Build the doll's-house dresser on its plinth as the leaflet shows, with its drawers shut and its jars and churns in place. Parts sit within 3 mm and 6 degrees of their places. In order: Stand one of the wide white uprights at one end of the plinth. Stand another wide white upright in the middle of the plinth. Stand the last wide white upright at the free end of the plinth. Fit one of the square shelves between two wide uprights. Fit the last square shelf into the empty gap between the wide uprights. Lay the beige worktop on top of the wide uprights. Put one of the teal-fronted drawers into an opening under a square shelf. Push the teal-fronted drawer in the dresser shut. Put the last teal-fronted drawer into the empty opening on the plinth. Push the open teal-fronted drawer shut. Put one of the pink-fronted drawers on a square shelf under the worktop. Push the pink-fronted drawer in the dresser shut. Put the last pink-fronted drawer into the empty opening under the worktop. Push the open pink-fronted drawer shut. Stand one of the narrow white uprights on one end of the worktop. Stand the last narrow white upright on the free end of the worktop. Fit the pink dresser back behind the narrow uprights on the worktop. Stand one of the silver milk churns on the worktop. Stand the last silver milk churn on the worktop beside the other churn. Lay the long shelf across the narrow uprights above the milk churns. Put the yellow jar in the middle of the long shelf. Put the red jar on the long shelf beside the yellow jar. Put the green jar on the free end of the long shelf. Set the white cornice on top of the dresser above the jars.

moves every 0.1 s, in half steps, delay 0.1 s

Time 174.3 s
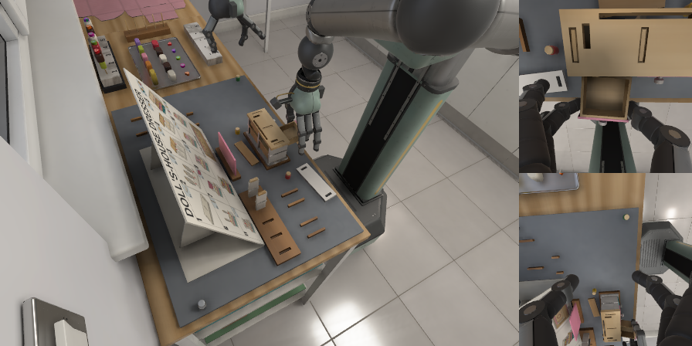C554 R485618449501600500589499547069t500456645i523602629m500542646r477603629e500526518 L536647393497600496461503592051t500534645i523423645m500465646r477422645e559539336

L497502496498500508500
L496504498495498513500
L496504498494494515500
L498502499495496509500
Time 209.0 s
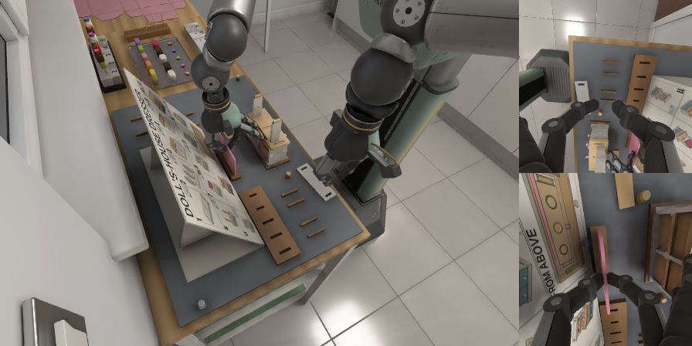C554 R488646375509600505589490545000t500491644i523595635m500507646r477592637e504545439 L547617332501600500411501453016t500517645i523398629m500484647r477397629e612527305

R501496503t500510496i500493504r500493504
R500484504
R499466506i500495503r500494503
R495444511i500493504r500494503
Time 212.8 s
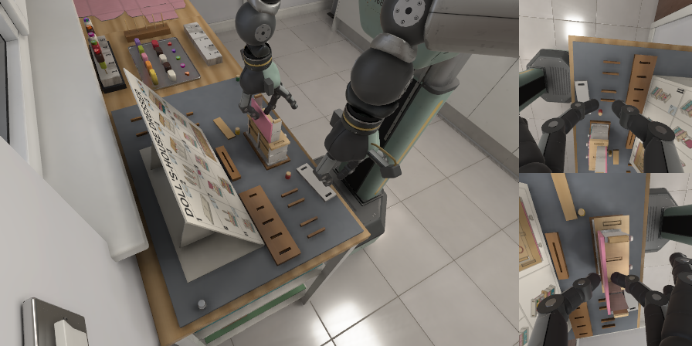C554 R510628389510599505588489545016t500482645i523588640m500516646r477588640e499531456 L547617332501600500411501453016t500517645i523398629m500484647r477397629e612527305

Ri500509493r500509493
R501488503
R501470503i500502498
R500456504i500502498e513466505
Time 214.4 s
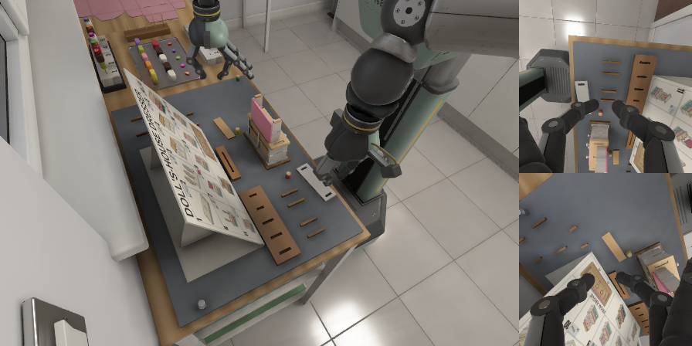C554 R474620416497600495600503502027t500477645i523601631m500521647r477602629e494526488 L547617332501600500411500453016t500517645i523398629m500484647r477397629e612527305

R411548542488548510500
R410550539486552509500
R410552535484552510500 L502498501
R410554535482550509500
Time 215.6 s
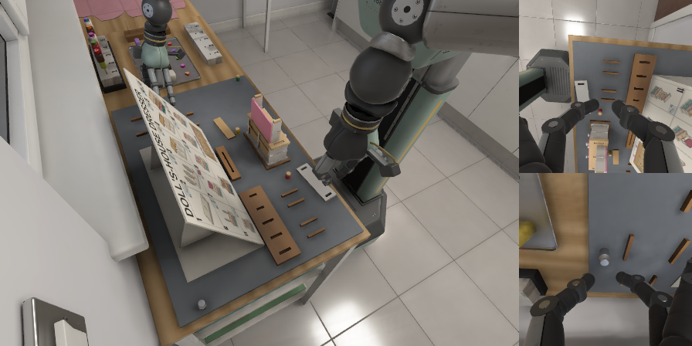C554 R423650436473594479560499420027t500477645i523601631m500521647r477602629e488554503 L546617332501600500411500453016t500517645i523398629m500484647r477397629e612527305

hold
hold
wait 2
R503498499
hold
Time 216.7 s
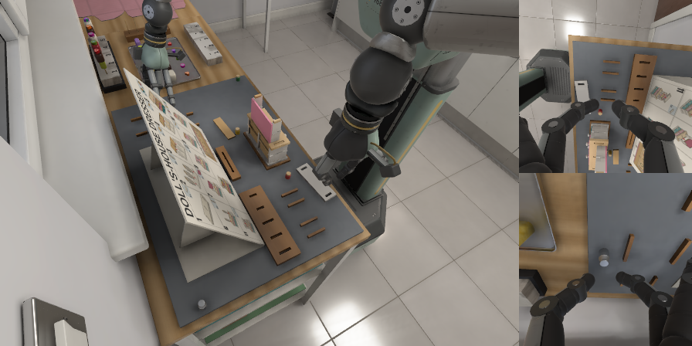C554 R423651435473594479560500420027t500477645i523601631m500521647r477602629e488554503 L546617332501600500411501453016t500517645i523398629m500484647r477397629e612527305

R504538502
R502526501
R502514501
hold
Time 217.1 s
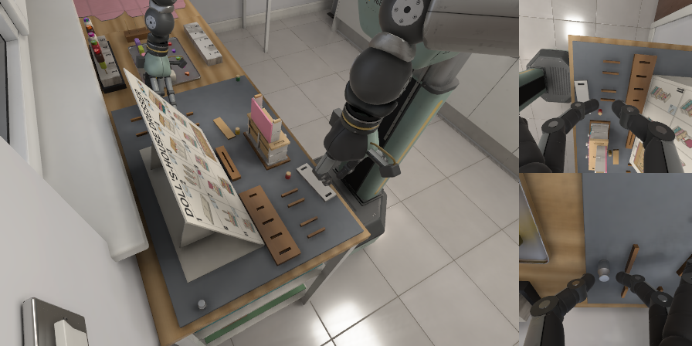C554 R423658435473594478560499420027t500477645i523601631m500521647r477602629e488558502 L546617332501600500411501453016t500517645i523398629m500484647r477397629e612527305

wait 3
R502498501t500502500i500502498m500498500
Rt500505500m500495500
hold
Rt500505500m500495500
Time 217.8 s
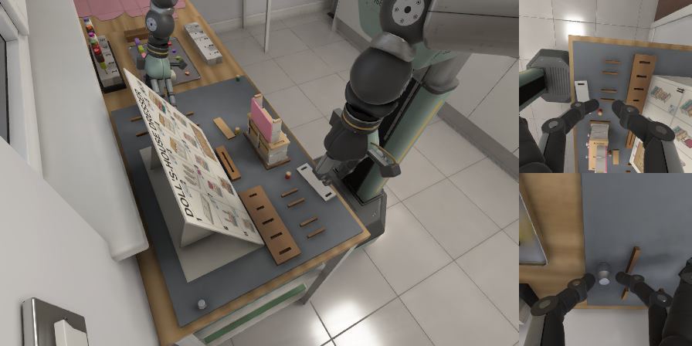C554 R423659435473594478560499420024t500478645i523600631m500520647r477602629e488559502 L546617332501600500411500453016t500517645i523398629m500484647r477397629e612527305

Rt500505500m500495500
Rt500505500m500495500
Rt500505500m500495500
Rt500505500m500495500
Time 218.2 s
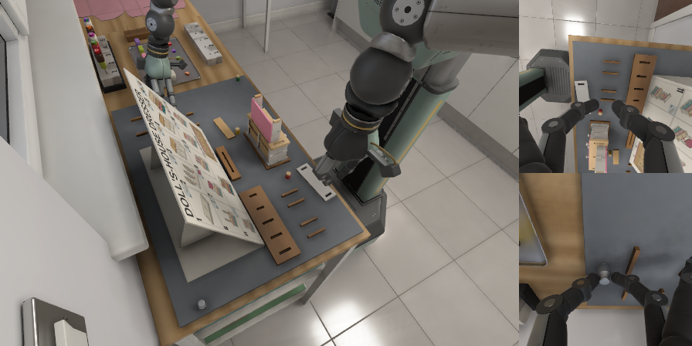C554 R423659435473594478560499420013t500484645i523600632m500514647r477602629e488559502 L546617332501600500411500453016t500517645i523398629m500484647r477397629e612527305

Rt500501500m500497499
Rt500504498i500501499m500492496r500497502
Rt500506497i500497503m500489495r500494505
Ri500494505m500490496r500494505
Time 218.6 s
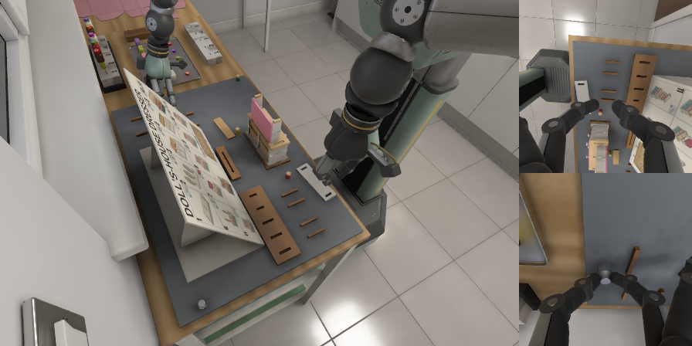C554 R423659435473594478560499420010t500485645i523600632m500512647r477602630e488559502 L546617332501600500411500453016t500517645i523398629m500484647r477397629e612527305

Rt500507497i500493505r500494505
Ri500493505r500494505
Rr500493505
R502496501i500494504m500490496r500493504
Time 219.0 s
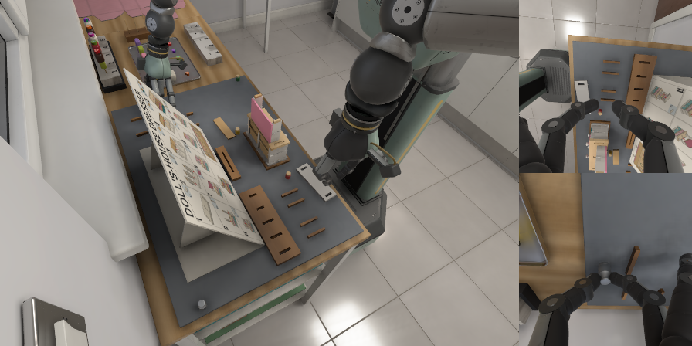C554 R423659435473594478560499420008t500486645i523592638m500512646r477595636e488559502 L546617332501600500411501453016t500517645i523398629m500484647r477397629e612527305

R502482501i500494504r500494504
R504466500r500493504
R520452497r500493504
R539442491
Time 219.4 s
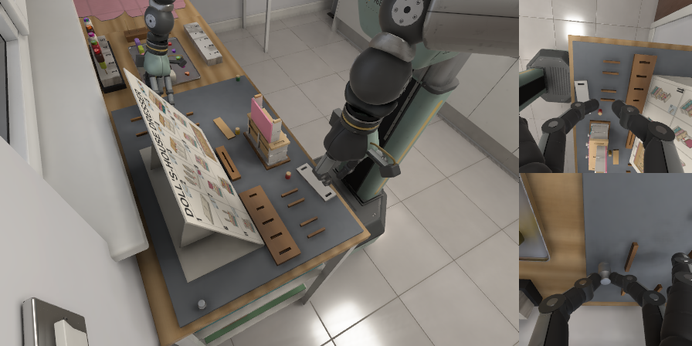C554 R423655435473594478560499420008t500486645i523586642m500512646r477587641e488557503 L546617332501600500411501453016t500517645i523398629m500484647r477397629e612527305

R559430485e508458520
R572422483r500497501e509456518
R578416479e511452517
R578420479r500497501
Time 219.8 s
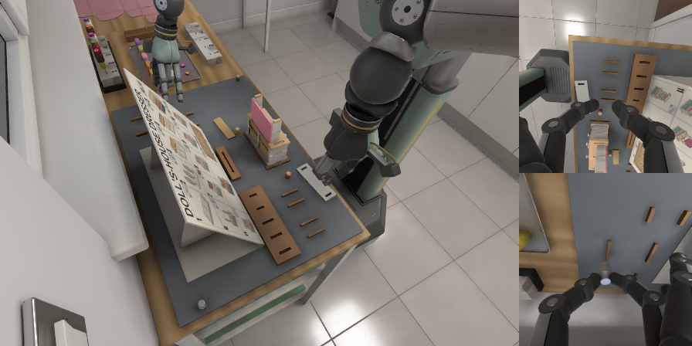C554 R435641432473594478560499420008t500486645i523585642m500512646r477581644e490548509 L546617332501600500411501453016t500517645i523398629m500484647r477397629e612527305

R579422478
R583426475
R588432469
R593442462
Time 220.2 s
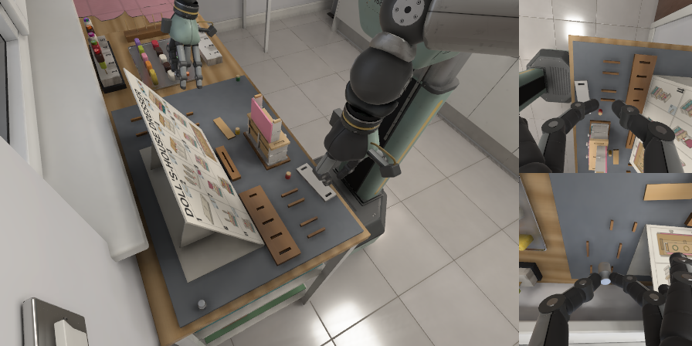C554 R452624427472594478560499420008t500486645i523585642m500512646r477579645e493540512 L546617332501600500411501453016t500517645i523398629m500484647r477397629e612527305

R598458458e501466462
R601470453e500468448
R602482446e498472438
R600490446e500472430
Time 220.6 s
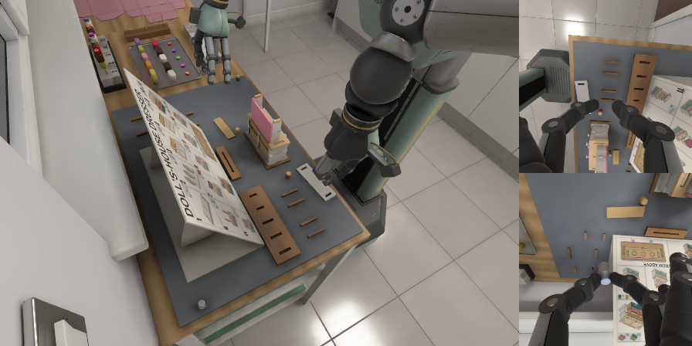C554 R473615418472594478560499420008t500486645i523585642m500512646r477579645e493532505 L546617332501600500411501454016t500517645i523398629m500484647r477397629e612527305

R603492445e511454418
R600492446e515454413
R599492447e517468410
R601496448e525466407
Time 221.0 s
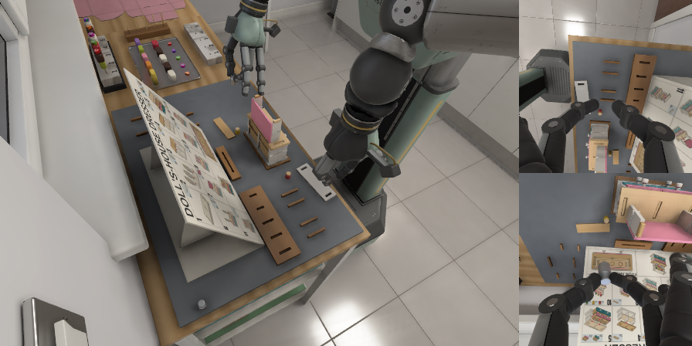C554 R494613406472594478560500420008t500486645i523585642m500512646r477579645e495523488 L546617332501600500411501453016t500517645i523398629m500484647r477397629e612527305

R599514452e532468402
R593534458500500500500e529488400
R583558470e519518406
R568572481e509538417
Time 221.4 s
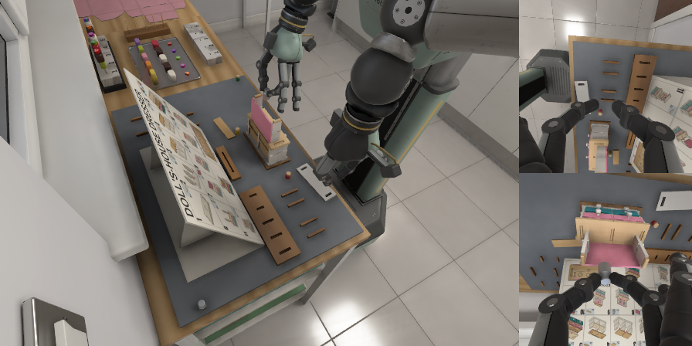C554 R515616395472594479560500420008t500486645i523585642m500512646r477579645e502517467 L547617332501600500411500453016t500517645i523398629m500484647r477397629e612527305

R539566486e504538439
R514552487e497538462
R495540488e492534480
R483530489
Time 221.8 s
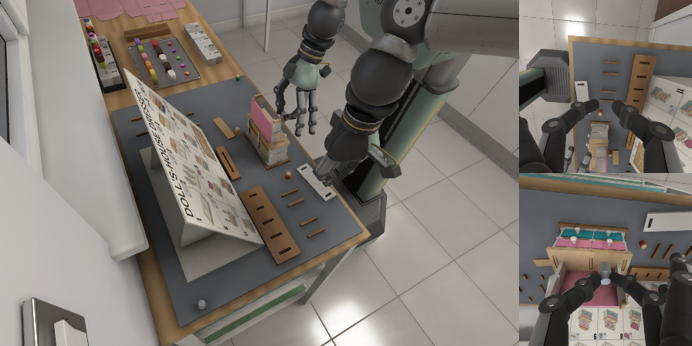C554 R525630391473594479560500420008t500486645i523585642m500512646r477579645e503525452 L546617332501600500411500453016t500517645i523398629m500484647r477397629e612527305

R488516494
hold
R501498503
hold
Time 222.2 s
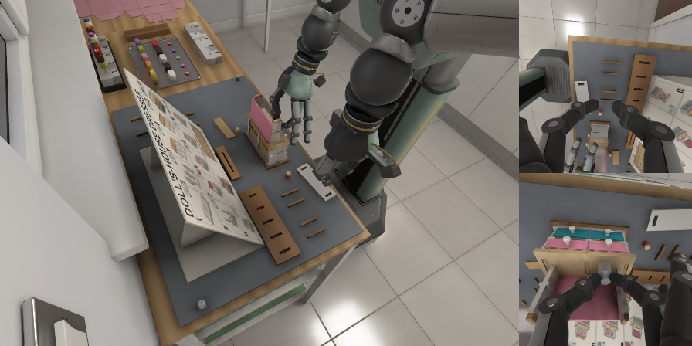C554 R522635389473594479560500420008t500486645i523585642m500512646r477579645e502528451 L546617332501600500411501453016t500517645i523398629m500484647r477397629e612527305

hold
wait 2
R500498504
hold
hold
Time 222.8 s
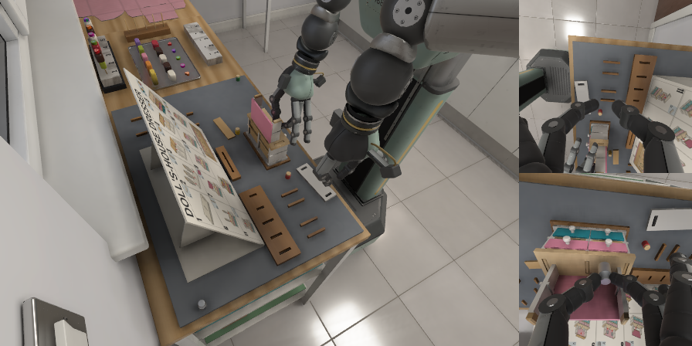C554 R522635389473594479560499420008t500486645i523585642m500512646r477579645e502528451 L546617332501600500411501453016t500517645i523398629m500484647r477397629e612527305

hold
R499506502496500500500
R496512503491500500500
R496512503
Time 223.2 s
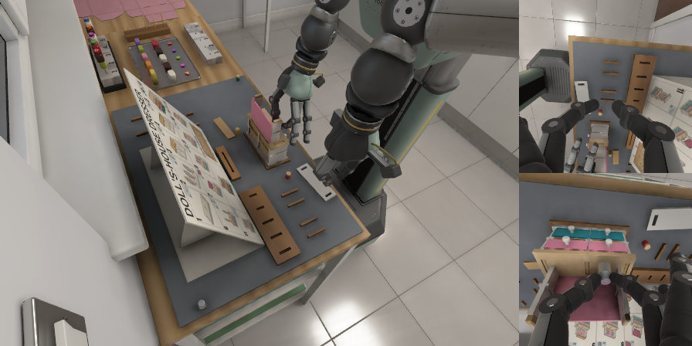C554 R522636389473593477560498420008t500486645i523585642m500512646r477579645e502529452 L547617332501600500411500453016t500517645i523398629m500484647r477397629e612527305

R499510502496500500500
hold
hold
R501500503
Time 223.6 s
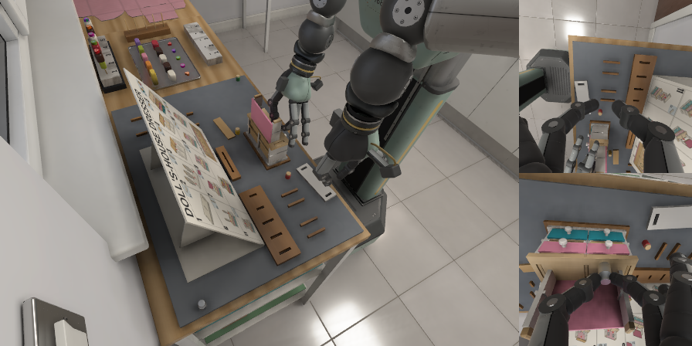C554 R522637389473593474560495420008t500486645i523585642m500512646r477579645e500531453 L546617332501600500411501453016t500517645i523398629m500484647r477397629e612527305

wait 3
Rt500503499m500495498
Rt500499500m500499500
Rm500501500
Rt500499500
Rt500499500m500501500
Rt500499500m500501500
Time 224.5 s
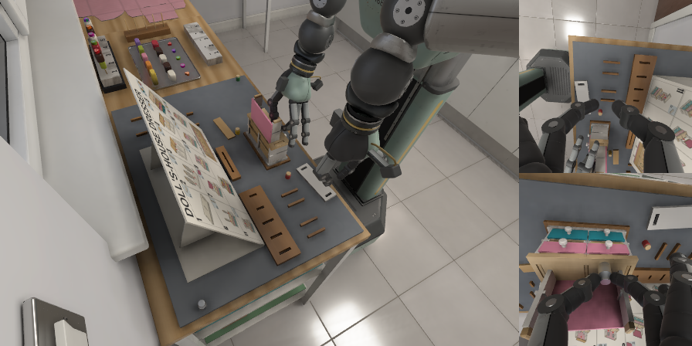C554 R522638389473593474560496420011t500484645i523585642m500513646r477579645e500531453 L546617332501600500411501453016t500517645i523398629m500484647r477397629e612527305

Rt500495500i500501499m500506500r500502499
Rt500493500i500509494m500508500r500512494
Rt500493500i500510493r500517490
Rt500497500i500511492m500503500r500516490
Ri500509493r500513491
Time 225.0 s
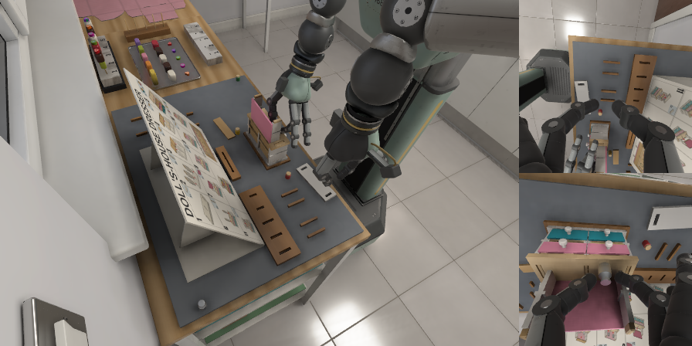C554 R522638389473593474560496420024t500478645i523593637m500520647r477590638e500531453 L546617332501600500411501453016t500517645i523398629m500484647r477397629e612527305

Ri500508493r500509493
R504498505i500506495r500506495
R511498510
R516500513501502498500
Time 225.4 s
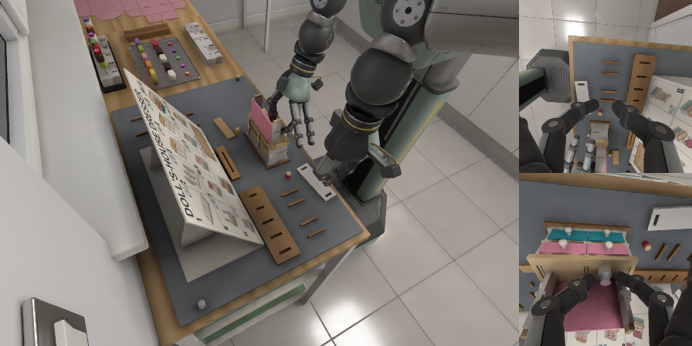C554 R522638389473593474560496420025t500478645i523601630m500521647r477601630e500531453 L546617332501600500411501453016t500517645i523398629m500484647r477397629e612527305

R518502514503506499500r500501499
R518506509504510500500
R515510506506514501500
R510508503506514501500
